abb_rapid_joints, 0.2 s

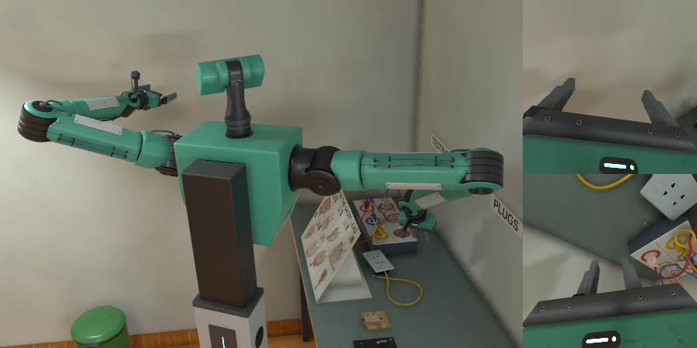R joints 19 98 -61 130 31 -42 -102, 393 -485 175, 47 -10 -88, 20 98 0, 35. L joints 54 137 -52 138 -26 -9 -51, 421 499 636, 100 -3 -7, -5 -97 -22, 110. Torso joints 761. Base. Camera -1217 -631 1165, 83 37 -42, 38 -92 -7
T_ROB_R: MoveAbsJ [18.9,98.5,-60.7,130.3,31.3,-41.8,-101.8], vmax, fine, tool0;
T_ROB_R: g_MoveTo 35.1;
T_ROB_L: MoveAbsJ [54.4,136.8,-52.1,138.3,-25.6,-9.1,-51.0], vmax, fine, tool0;
T_ROB_L: g_MoveTo 110.0;
Set_torso [760.8];
Set_base [0.0,0.0,0.0];

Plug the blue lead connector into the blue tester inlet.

T_ROB_R: MoveAbsJ [23.0,100.6,-74.8,129.6,6.1,-31.9,-88.7], vmax, fine, tool0;
Set_base [0.2,0.0,0.0];
